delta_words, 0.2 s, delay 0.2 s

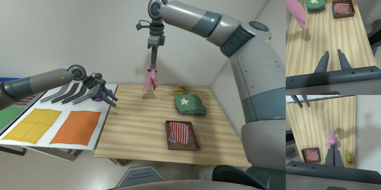R 64 300 526, 0 100 -1, 30 0 95, 3. L -179 479 385, 53 85 -3, -3 -2 -100, 36. Base. Camera 659, 0 73 68, 100 0 0

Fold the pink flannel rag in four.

R right 1 up 35 near 10 ccw 13 open 1 L right 0 B500500500
